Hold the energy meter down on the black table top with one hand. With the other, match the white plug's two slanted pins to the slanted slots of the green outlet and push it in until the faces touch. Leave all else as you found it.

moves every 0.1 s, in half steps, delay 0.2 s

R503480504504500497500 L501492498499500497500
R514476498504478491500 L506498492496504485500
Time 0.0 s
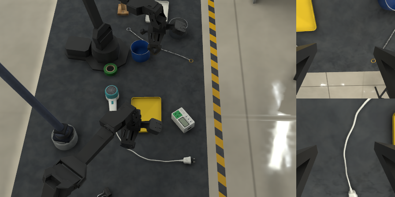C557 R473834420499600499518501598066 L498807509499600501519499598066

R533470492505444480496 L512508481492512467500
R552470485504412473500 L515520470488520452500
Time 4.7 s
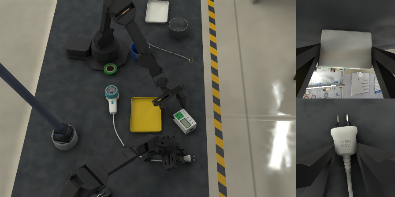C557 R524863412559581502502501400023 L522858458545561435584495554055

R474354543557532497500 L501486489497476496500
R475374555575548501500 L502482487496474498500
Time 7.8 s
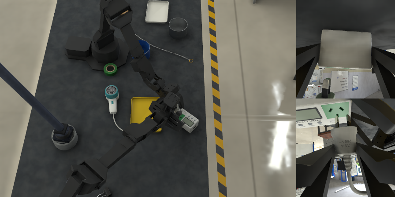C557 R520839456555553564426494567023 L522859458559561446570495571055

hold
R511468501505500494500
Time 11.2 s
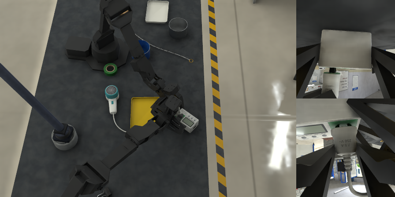C557 R522845456555554564426495567023 L522859458559561446570495571055

R478638463476500522500
R478640463475500523500
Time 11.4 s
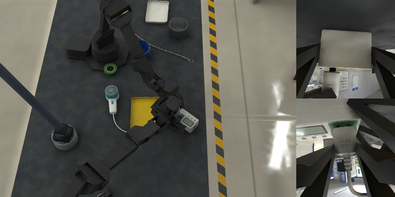C557 R522845456554554564426495567023 L522859458559561446570495571055

R479634465
hold
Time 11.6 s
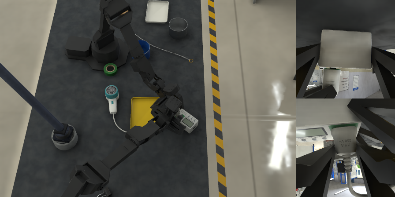C557 R522846456554555564426495567023 L522859458559561446570495571055

hold
R489578477485500513500
R498524490494500504500
R504480496501500498500
R509442500508502493500
R512418504512502488500
R513402506513502487500
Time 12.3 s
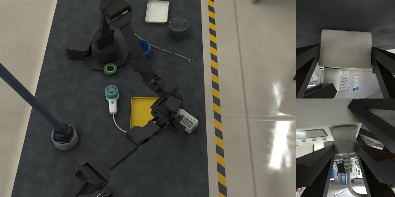C557 R522846456554555564426495567023 L522859457559561446570495571055

R513398506
R512398508513500487500
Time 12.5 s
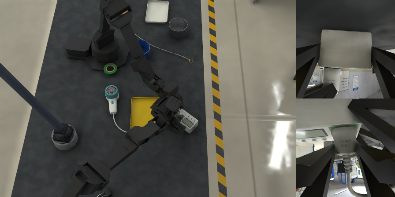C557 R522846456554555564426495567023 L522859457559561446570495571055

hold
R513398506
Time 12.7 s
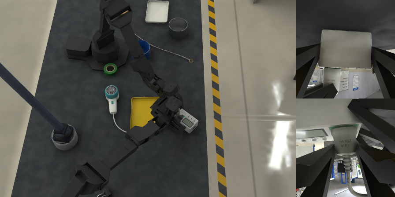C557 R522846456554555563426495567023 L522859457559561446570495571055

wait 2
R513398506515500487510 L495514506505502503511
R513398506515500487509
L498504504
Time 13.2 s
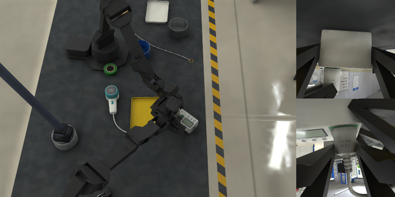C557 R522846456554555564426495567023 L522859457559561446570495571055

R508408506512502488500
R496414496509502491500 L498480504497500496500
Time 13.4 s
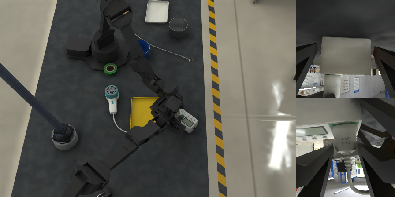C557 R522845456554554564426495567032 L521860458557562447571495570066

R478416473505502494500 L491450509494500495500
R456400449503500495500 L488422523488496492500
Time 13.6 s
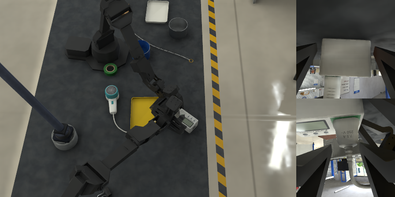C557 R523844456555553564426494567032 L521861458557563447571495570066

R440370428503500495500 L487402540485492490500
R442360431 L491406563487488489500
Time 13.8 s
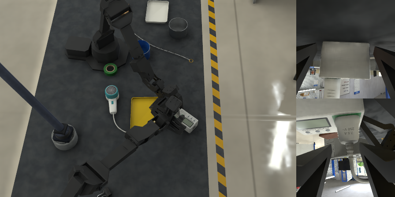C557 R522842454555554564427495568032 L520861459557563447571494570066

R463380453 L501412583487484489500
L510426579489484490500
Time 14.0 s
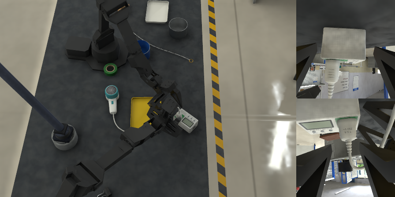C557 R517839449555555563427496568032 L519854462559560446570495571066

L509448554
L505468525
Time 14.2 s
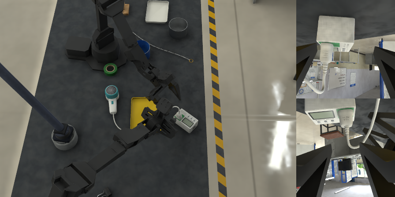C557 R512830444555555563427495568032 L518848468562558447567495574066

hold
hold
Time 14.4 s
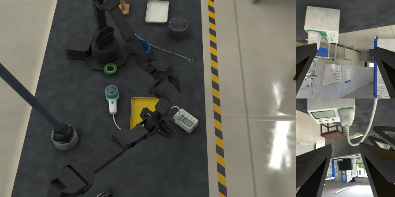C557 R512830443555555563427495568032 L519844473565556449564496577066

hold
hold
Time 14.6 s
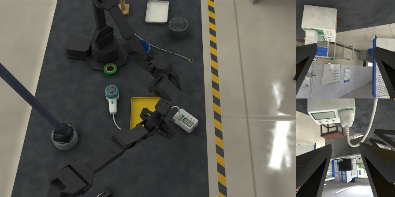C557 R512831443555555563427495568032 L519844474566556449564496577066

hold
hold
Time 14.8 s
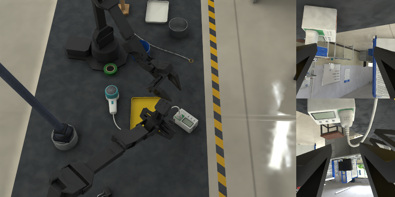C557 R512831443555555563427495568032 L519844474565556449564496577066

hold
hold
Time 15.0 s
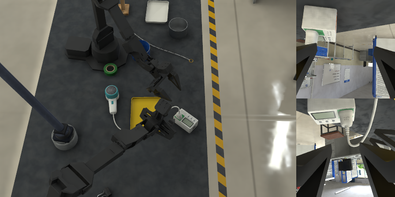C557 R512831443555555563427495568032 L519844474565556449564496577066

hold
hold
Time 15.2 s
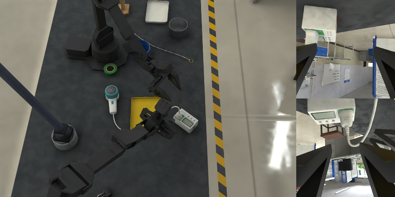C557 R512830443555555563427495568032 L519844474565556449564496577066

done
